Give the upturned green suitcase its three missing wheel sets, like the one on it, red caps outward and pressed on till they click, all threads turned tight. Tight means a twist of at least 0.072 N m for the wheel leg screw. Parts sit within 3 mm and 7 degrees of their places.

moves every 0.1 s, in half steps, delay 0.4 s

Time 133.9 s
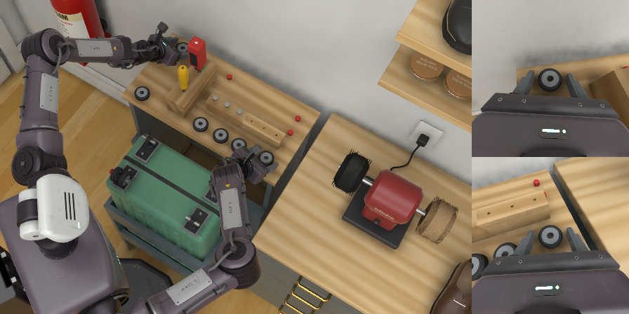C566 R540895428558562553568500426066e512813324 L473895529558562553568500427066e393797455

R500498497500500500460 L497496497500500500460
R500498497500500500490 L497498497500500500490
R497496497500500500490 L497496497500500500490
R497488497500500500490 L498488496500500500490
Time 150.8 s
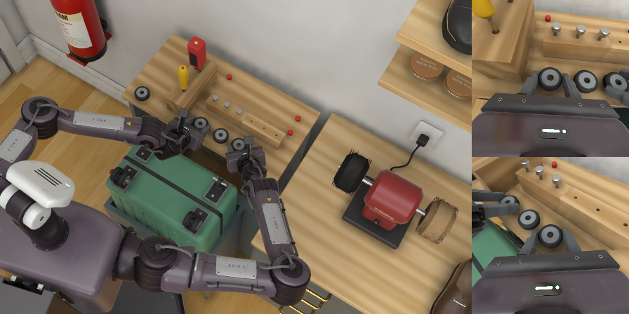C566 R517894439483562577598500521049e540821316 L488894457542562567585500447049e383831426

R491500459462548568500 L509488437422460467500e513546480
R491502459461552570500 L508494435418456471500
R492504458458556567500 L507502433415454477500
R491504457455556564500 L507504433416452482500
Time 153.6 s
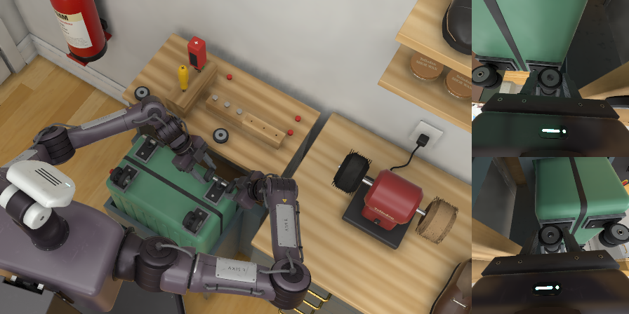C566 R511909406448579533447500415049e540821314 L495909417553578466554500584049e389852415

R479498511 L515498487
R481498509e504500517 L514498488
R487498505 L510498493
R493498502
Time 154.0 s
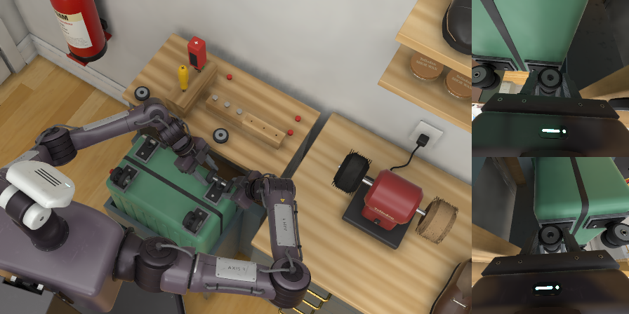C566 R510909407448579533446500416049e540822315 L497909416553578466554500584049e391851414

hold
hold
R497498500501500501513 L500498497501500499513
hold
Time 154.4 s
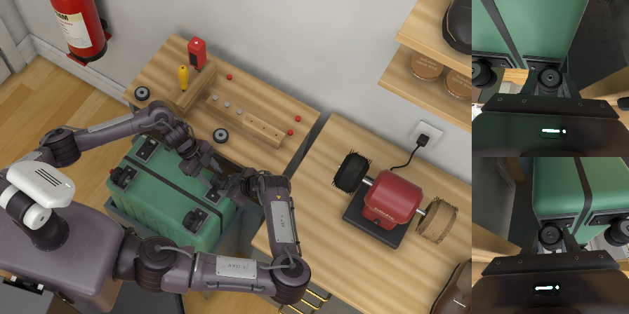C566 R506909410448579533446500416049e541821317 L500909414552578466554500584049e393851413

hold
L498498496499500499500
L496498499
hold
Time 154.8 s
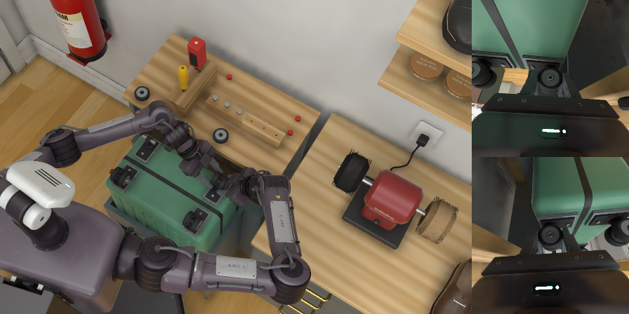C566 R506909410448578534446500416049e541821317 L500909414552578467554500584049e393851413

R498494496 L494494500
R504486493 L490486502
R510474493500498497500 L485472508503502500500
R514460494504496493500 L475456515506502500500
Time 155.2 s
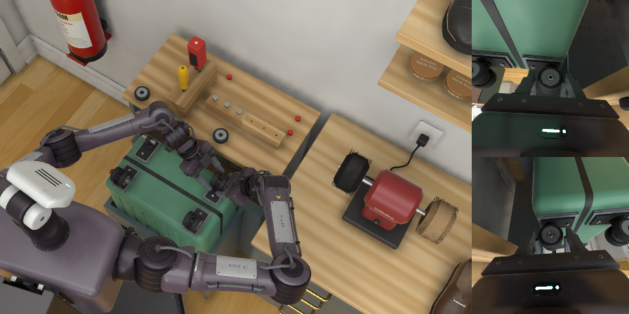C566 R506909410447578534446500416062e541821317 L500909414553578466554500584062e393851413

R513450504512490484504 L460440531516506504504
R508450518521478468500 L448428550530512506500e472448539
R497452538530466449500 L439422566544516508500e465416552
R491458554537458433500 L429424581557522512500e459380557
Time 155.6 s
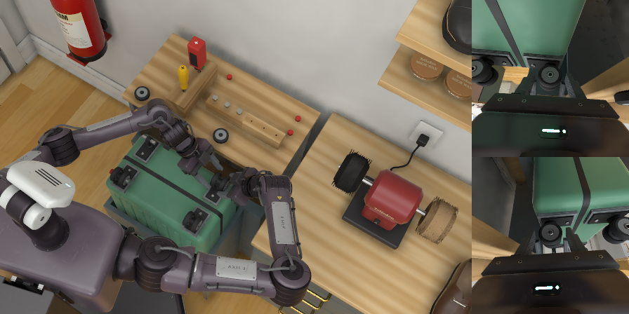C566 R508905409448579534447501415062e540820314 L498904415552578467555499584062e390850416

R489462563535454423500 L423432590563526517500e461366546
R489466566530452419500 L423444593565526521500e471378525
R489472566527450417500 L423456593562528524500e478402512
R487476564520452416500 L425466591561528528500e482410502
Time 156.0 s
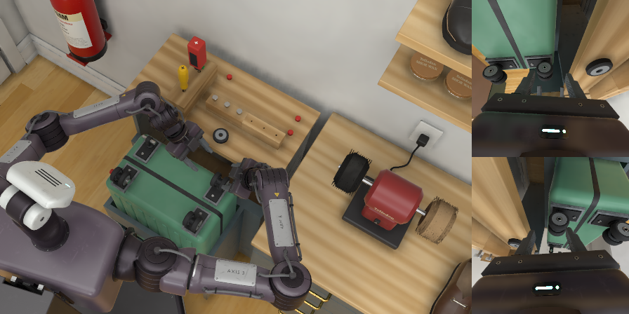C566 R510895415466585541469531410066e540818314 L486889428546587485563480575062e381833427

R486482563515454413500 L423482590561526531500e486430498
R489484566509456410500 L423492593559526533500e484450496
R488492560503462416500 L422506591555526537500e491472498
R488502551500470426500 L422518591556524540500
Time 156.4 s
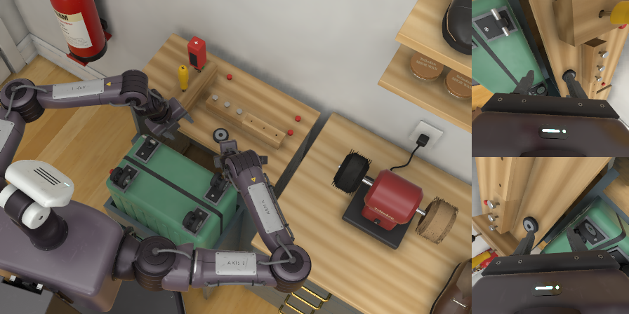C566 R507888429501584554530551420066e541820329 L470878449531593521581463545066e374809430

R490510534499478445500 L427530582553520540500
R494516519499488466500 L437540572545516536500
R497514506499496483500 L454540553535512530500e511528502
R497508500 L472536531521508519500
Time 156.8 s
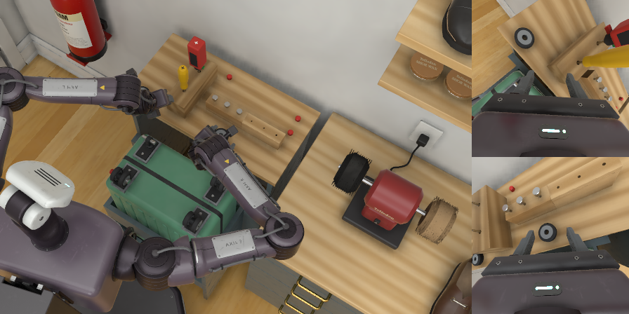C566 R505885443533570564577519440066e536822349 L453878470515582555596474512066e371801430

L485526513510502509500
R496498499 L492512503
L497504497
hold
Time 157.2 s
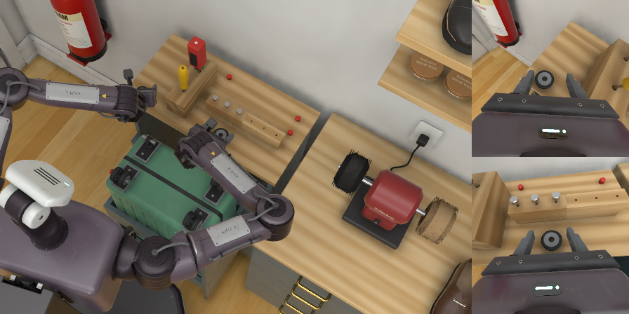C566 R504889447543562566584500446066e534824355 L441886484504564577600498496066e372805430

hold
hold
R499506499 L500508497
R499514499 L500516497
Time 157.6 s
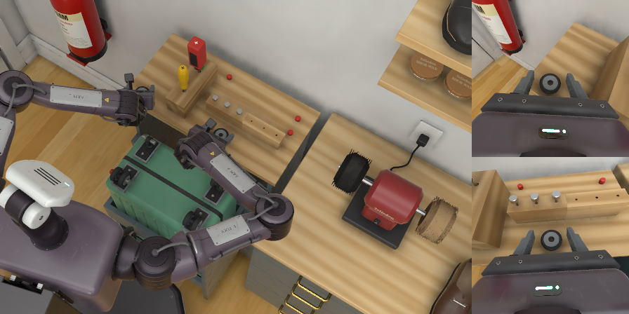C566 R504889447543562566584500446066e534824355 L440889486503562579600501496066e373806430

R499522499500498500500 L499524499501502499500
R497526497 L497528497
R497520497 L497522497
R497510497501500499460 L499510499500500500460
R497502497501500499460 L497504497500500500460
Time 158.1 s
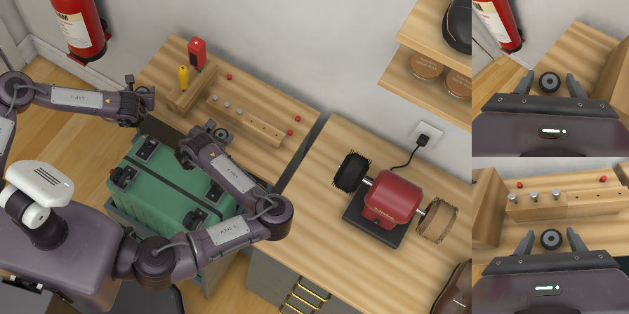C566 R504891448542562566584500446066e534824354 L440891485503562579600500496066e374808430

R497498497500500500460 L497500497500500500460
hold
L499498499499500499460
R499498499500500500460 L499498499499500499490
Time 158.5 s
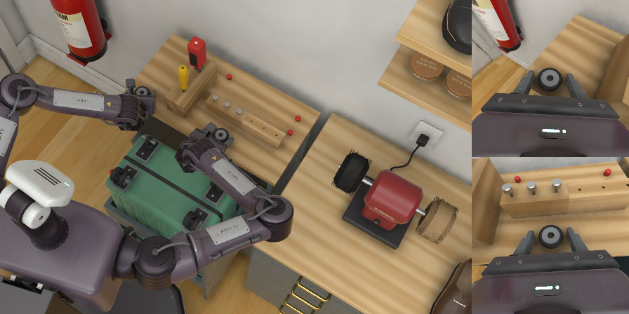C566 R504895447542561567585500447066e534825354 L440895485504561579600500495066e374810430

R499498499500500500490 L497498497500500500490
R496490499501500501490 L497490497501500499490
R494480497502502504490 L498480496498498496500
R483470498501506517500 L497470489487494488500
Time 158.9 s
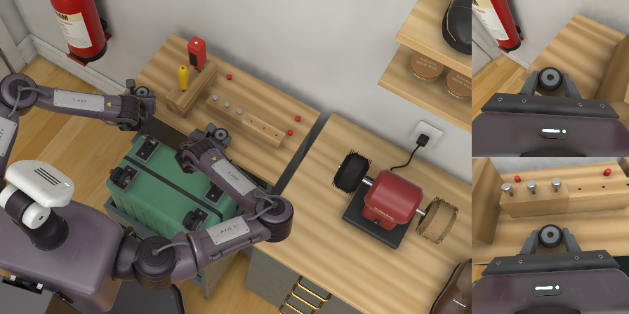C566 R504895447542561567585500447049e534825354 L440896485504562578600500495049e374810430

R469464496501514534500e496498510 L493466478474490479500
R449470494500524557500 L493472464456484462500
R430478493499534575500 L492482452440476453500
R420488492497540584500 L492490447430470449500e422514502
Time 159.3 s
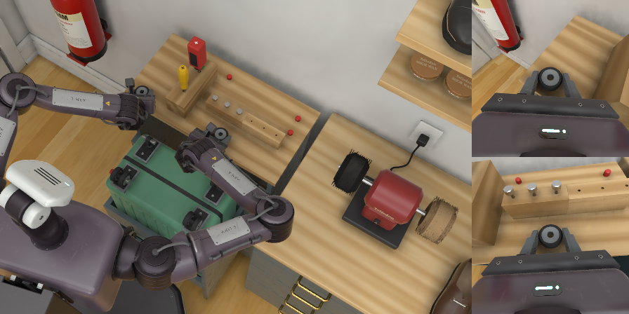C566 R504893447541562567584503446049e535825353 L440893485505563577600497496049e371808431

R418494492491544587500 L493498442424466452500
R418500492485548587500 L494502438420464457500
R419504491480548584500 L494508438418462463500
R419508491474548582500e493524505 L493514439415462468500
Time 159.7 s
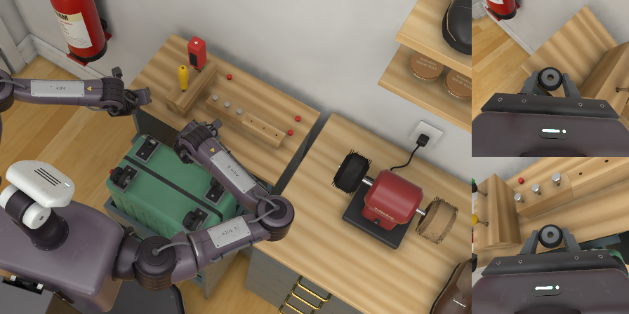C566 R492887446521577560561538430049e534826355 L439888476517584552594471517049e354808432

R417512489470550581500e490530505 L493518439415464474500
R420518492464548575500e489534506 L492524449427472482500
R429524492463542567500 L495528461443480488500
R446526494471532549500 L498526476466488493500
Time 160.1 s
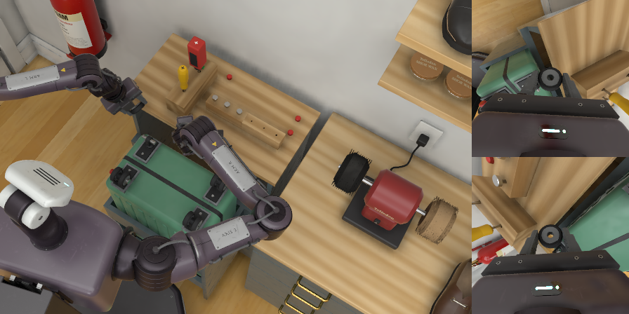C566 R474888444486587548501549413049e532830356 L438889464537593505572468562049e344817431

R466526493480520533500 L498520487484494496500
R483518495489510517500 L498508493
R494510497
L500500497500500500500
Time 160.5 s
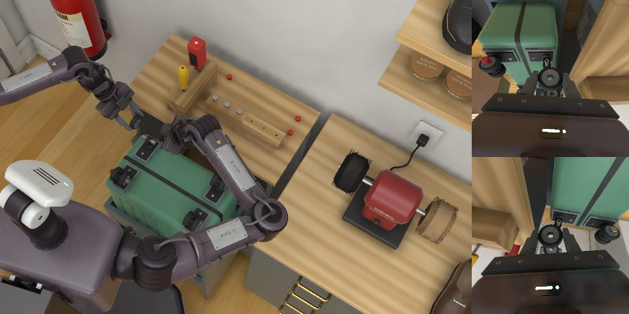C566 R458893443455582535453511413049e530838356 L437894454551581469555497583049e343826430

R499500499
hold
hold
R500498497
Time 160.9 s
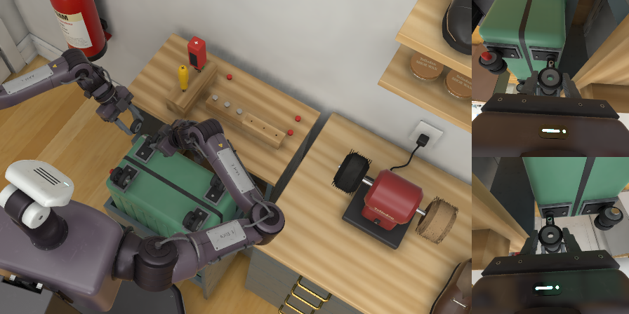C566 R454896442448579533446500416049e529841356 L437896453552579467554500584049e343827430

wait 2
R503500497
L500498497
R500498497
hold
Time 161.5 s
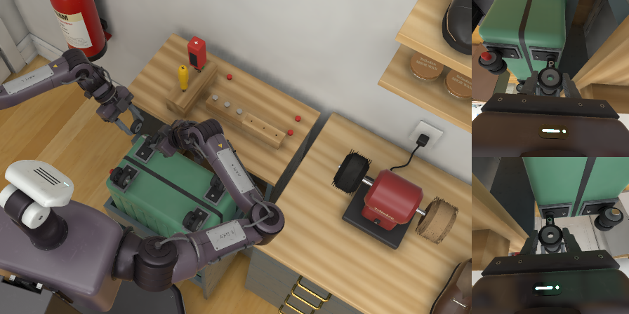C566 R454896442448579533446500416049e529841356 L437896453552579467554500584049e343827430

hold
R499510499 L499510499
R500524497501500501500 L499524499
R500542497 L499540499
R500550497501500501500 L499550499500498500500
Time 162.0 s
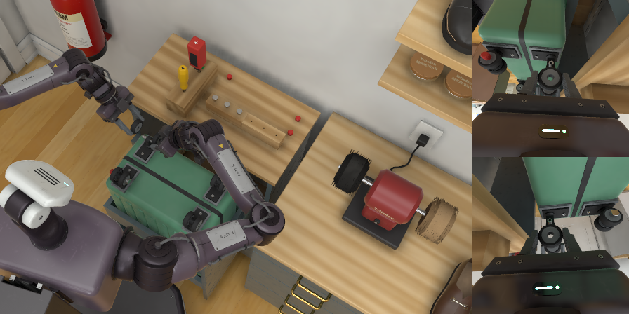C566 R455896442448579533446500416049e529841356 L437896453552579467554500584049e343827430

R497540497 L500544497
R497526500 L503526494
R494512500 L504510493
R493502502 L505502494
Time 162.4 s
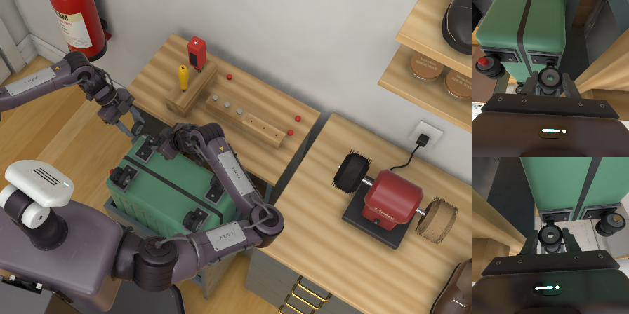C566 R455903442448578533446500416049e529844354 L437903453552579467554500584049e345831429

R492498503 L507498493
R487498505 L510498493
R483498506 L512498490
R481498509 L516498485
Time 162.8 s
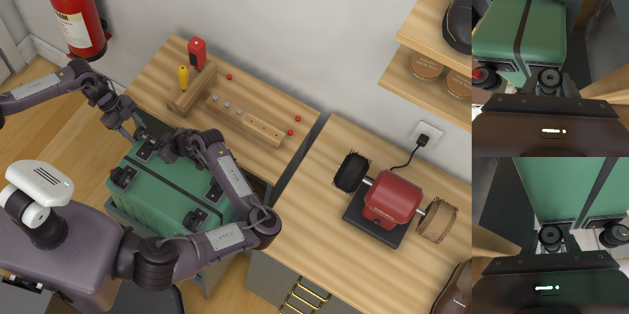C566 R454909443447578534446500416049e528846355 L438908453552579467553500585049e346833429

R482498508 L515498487
R487498505 L511498491
hold
L500498497
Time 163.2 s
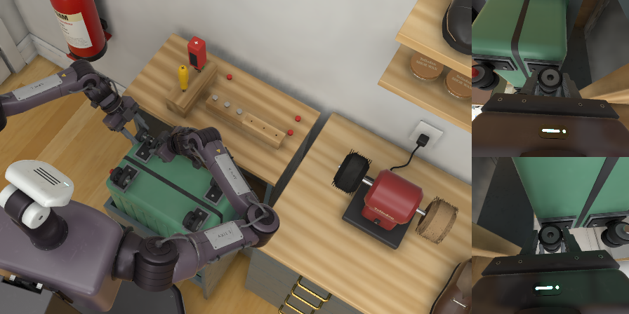C566 R451909444448578534446500416049e526846358 L441909451552579467553500585049e347833429

hold
hold
hold
hold
